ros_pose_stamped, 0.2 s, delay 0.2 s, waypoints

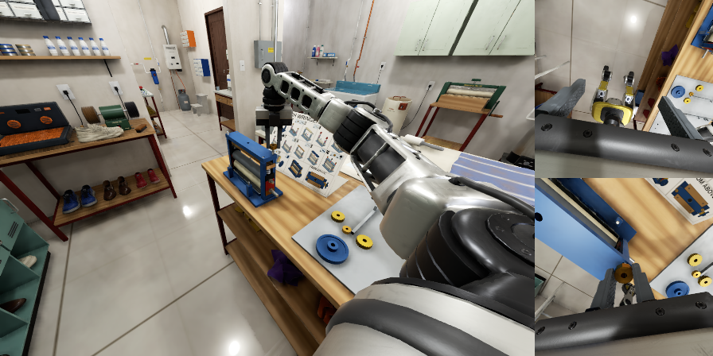R 534 -441 241, 0 0 -100, -64 -77 0, 25. L 403 16 531, 0 0 -100, 0 -100 0, 110. Base. Head -40 34. Camera 108 -57 493, 63 -53 -56, -64 -77 0
right_pose: {position: {x: 0.5338, y: -0.4408, z: 0.2412}, orientation: {x: 0.941, y: -0.338, z: 0.000, w: 0.001}}
right_gripper: {position: 0.0252}
left_pose: {position: {x: 0.4035, y: 0.0155, z: 0.5313}, orientation: {x: 1.000, y: 0.000, z: 0.000, w: 0.001}}
left_gripper: {position: 0.1100}
base: {forward: 0.0000, left: 0.0000, turn_left: 0.000}
head: {pan: -0.698, tilt: 0.600}

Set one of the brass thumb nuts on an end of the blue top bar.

right_pose: {position: {x: 0.5335, y: -0.4402, z: 0.2266}, orientation: {x: 0.941, y: -0.338, z: -0.004, w: -0.001}}
right_gripper: {position: 0.0193}
left_pose: {position: {x: 0.4034, y: 0.0155, z: 0.5313}, orientation: {x: 1.000, y: 0.000, z: 0.001, w: 0.001}}
base: {forward: 0.0007, left: 0.0000, turn_left: 0.000}
head: {pan: -0.687, tilt: 0.600}
